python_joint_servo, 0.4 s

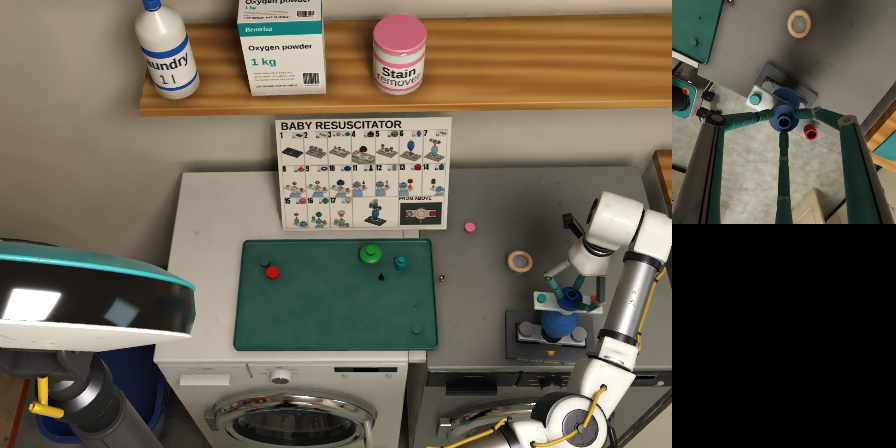R joints 92 75 -67 55 -104 109 -110, 488 -668 228, 0 0 -100, -3 -100 0, 34, tips 0 -23 199, 20 12 200, -21 12 200. Torso joints 365. Base. Camera -194 -260 1564, 54 5 -84, 4 -100 -4
arm.servo_j([1.608, 1.307, -1.171, 0.965, -1.815, 1.899, -1.922])
arm.gripper.move(0.034)
arm.move_thumb(0.000, -0.023, 0.199)
arm.move_index(0.020, 0.012, 0.200)
arm.move_middle(-0.021, 0.012, 0.200)
torso.move(0.365)
base.move(0.000, 0.000, 0.000)

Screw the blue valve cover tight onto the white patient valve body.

arm.servo_j([1.611, 1.309, -1.175, 0.962, -1.808, 1.896, -2.881])
arm.gripper.move(0.022)
arm.move_thumb(0.000, -0.018, 0.199)
arm.move_index(0.014, 0.008, 0.200)
arm.move_middle(-0.014, 0.008, 0.200)
